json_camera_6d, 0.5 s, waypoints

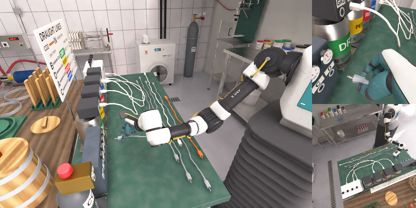R -157 152 740, -50 78 36, -27 -54 80, 4, tips 15 33 124, 16 60 125, 6 45 63, -10 42 56, -22 42 51. Base. Camera 1444, -1 -83 -56
{"arm": {"position": [-0.157, 0.152, 0.740], "rotation": [-0.821, -0.305, -0.482, -0.269, -0.539, 0.798], "gripper": 0.004, "thumb": [0.015, 0.033, 0.124], "index": [0.016, 0.060, 0.125], "middle": [0.006, 0.045, 0.063], "ring": [-0.010, 0.042, 0.056], "little": [-0.022, 0.042, 0.051]}, "base": [0.000, 0.000, 0.000]}

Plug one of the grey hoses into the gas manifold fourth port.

{"arm": {"position": [-0.166, 0.161, 0.744], "rotation": [-0.823, -0.311, -0.476, -0.259, -0.539, 0.801], "gripper": 0.000, "thumb": [0.021, 0.065, 0.109], "index": [0.022, 0.028, 0.109], "middle": [0.006, 0.045, 0.063], "ring": [-0.010, 0.043, 0.056], "little": [-0.021, 0.042, 0.051]}, "base": [0.000, 0.000, 0.000]}
